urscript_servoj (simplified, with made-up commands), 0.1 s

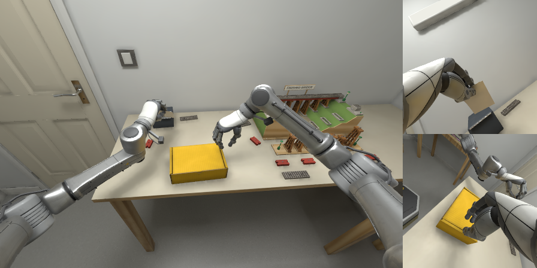R joints 50 39 -34 99 90 -84 -40, 626 -114 993, 0 3 -100, -10 99 3, 20, tips 16 33 134, 25 69 135, 7 69 135, -11 69 131. L joints 37 40 -46 90 -43 -31 96, 792 157 1047, 80 -19 -57, -56 14 -82, 0, tips 18 -45 133, 24 -57 134, 6 -57 134, -11 -53 131. Torso joints 773. Base. Camera 141 -2 1479, 75 -2 -66, -2 -100 0
right: servoj([0.8751, 0.6851, -0.5882, 1.7310, 1.5718, -1.4736, -0.7037])
right: rq_move(207)
right: set_thumb([0.016, 0.033, 0.134])
right: set_index([0.025, 0.069, 0.135])
right: set_middle([0.007, 0.069, 0.135])
right: set_ring([-0.011, 0.069, 0.131])
left: servoj([0.6413, 0.6965, -0.8096, 1.5700, -0.7425, -0.5358, 1.6669])
left: rq_move(255)
left: set_thumb([0.018, -0.045, 0.133])
left: set_index([0.024, -0.057, 0.134])
left: set_middle([0.006, -0.057, 0.134])
left: set_ring([-0.011, -0.053, 0.131])
set_torso([0.773])
set_base([0.000, 0.000, 0.0000])

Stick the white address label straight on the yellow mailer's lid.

right: servoj([0.8760, 0.6845, -0.5887, 1.7306, 1.5712, -1.4737, -0.7031])
right: rq_move(206)
right: set_index([0.025, 0.068, 0.135])
right: set_middle([0.007, 0.069, 0.136])
left: servoj([0.5911, 0.7121, -0.7508, 1.5806, -0.8101, -0.3120, 1.7230])
left: set_thumb([0.016, -0.054, 0.129])
left: set_index([0.024, -0.052, 0.132])
left: set_middle([0.006, -0.053, 0.132])
set_base([0.000, 0.000, 0.0001])
